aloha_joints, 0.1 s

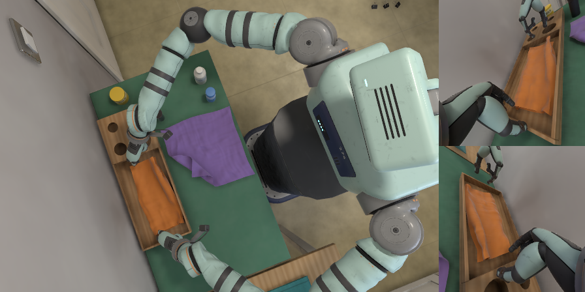R joints 63 52 -65 82 85 -50 21, 590 -180 68, 0 -1 -100, 80 59 -1, 22, tips 13 15 104, 13 63 106, 6 37 62. L joints 74 44 -80 81 77 -45 39, 587 92 66, 0 0 -100, -81 59 0, 22, tips 13 -16 105, 13 -63 105, 6 -36 62. Torso joints 280. Base. Camera 386 -3 1165, -4 -10 -99, -93 36 0
[1.297, 0.761, -1.400, 1.416, 1.341, -0.791, 0.681, 0.27, 0.013, -0.016, 0.105, 0.013, -0.063, 0.105, 0.006, -0.036, 0.062, 1.099, 0.900, -1.136, 1.425, 1.477, -0.879, 0.364, 0.27, 0.013, 0.015, 0.104, 0.013, 0.063, 0.106, 0.006, 0.037, 0.062, 0.280, 0.000, 0.000, 0.000]

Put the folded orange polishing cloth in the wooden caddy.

[1.295, 0.733, -1.399, 1.461, 1.175, -0.896, 1.017, 0.27, 0.013, -0.016, 0.105, 0.013, -0.063, 0.105, 0.006, -0.036, 0.062, 1.098, 0.892, -1.157, 1.494, 1.282, -0.917, 0.706, 0.28, 0.013, 0.016, 0.104, 0.013, 0.063, 0.105, 0.006, 0.037, 0.062, 0.280, 0.000, 0.000, 0.000]
